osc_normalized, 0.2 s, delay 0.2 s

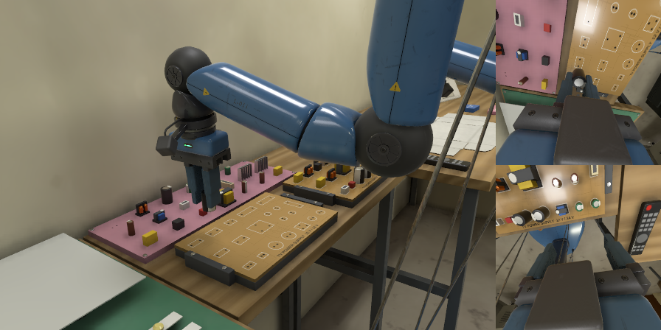R 230 -250 93, 0 0 -100, 0 -100 0, 94. L 409 252 87, 1 -8 -100, -100 -5 0, 23. Camera -67 723 382, 59 -74 -34, -79 -61 -4

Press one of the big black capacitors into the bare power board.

[0.000, 0.000, 0.000, 0.000, 0.000, 0.000, -1.00, -0.252, -0.079, -0.005, 0.002, -0.010, -0.638, 0.71]
